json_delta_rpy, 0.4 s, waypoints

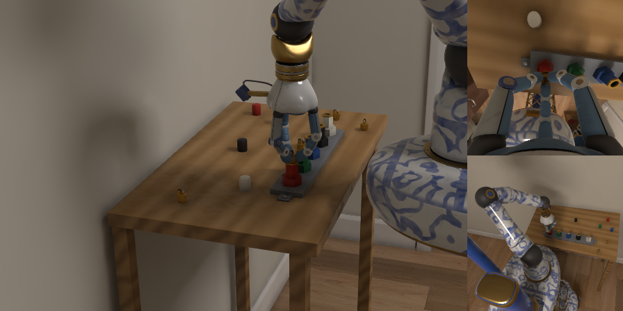R 375 29 72, 1 0 -100, -38 -92 0, 10, tips 0 -13 145, 12 6 145, -11 7 145. Base. Camera -12 1306 625, 34 -86 -38, -93 -35 -3

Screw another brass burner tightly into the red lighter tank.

{"arm": {"position": {"x": -1.0, "y": 0.2, "z": -0.3}, "rotation": {"roll": 0.0, "pitch": 0.0, "yaw": -30.8}, "grip": 0.00, "thumb": {"thumb_x": 0.0, "thumb_y": 16.8, "thumb_z": -9.6}, "index": {"index_x": -23.5, "index_y": -11.5, "index_z": -14.9}, "middle": {"middle_x": 19.5, "middle_y": -13.5, "middle_z": -14.1}}, "base": {"forward": 0.0, "left": 0.1, "turn_left": 0.0}}
